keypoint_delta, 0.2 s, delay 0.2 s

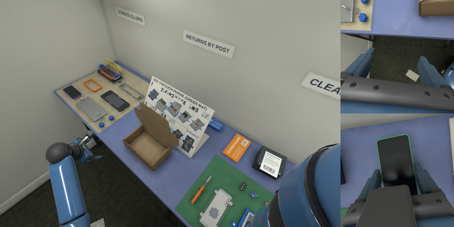R 653 783 199, 32 85 42, 80 0 -60, 74. L -375 700 388, 4 85 53, 66 37 -65, 94. Base. Camera 829, 0 75 66, 100 0 0

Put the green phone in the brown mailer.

R436436491462500493479499540 L499500499500500501500500501 B500500500
